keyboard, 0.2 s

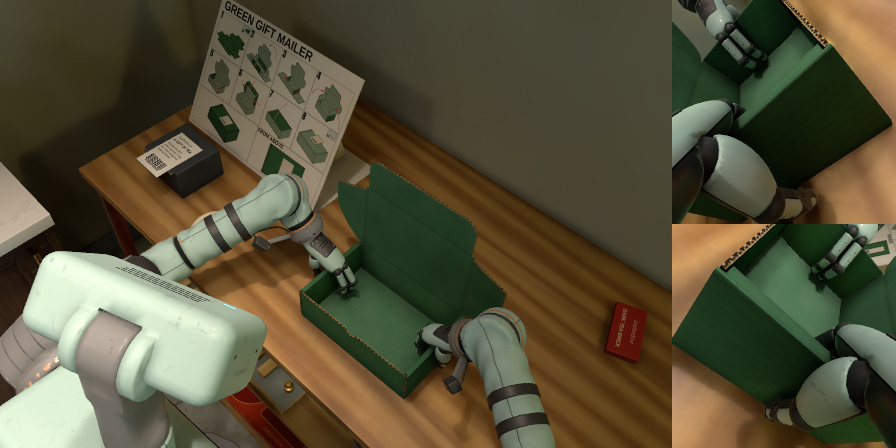R 155 1028 565, 3 100 -5, -60 6 80, 12, tips 8 33 104, 18 56 104, 4 59 103. L -21 1028 727, 5 100 -4, -83 6 55, 31, tips 13 -19 105, 17 -63 105, 4 -63 105. Base. Camera 1865, -1 76 65, 100 1 0

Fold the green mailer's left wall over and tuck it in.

R> a2 r15 i2 j2 z12 thumb 1 -13 1 index 0 9 2 middle 0 8 2 L> d1 r17 s1 i1 j2 z5
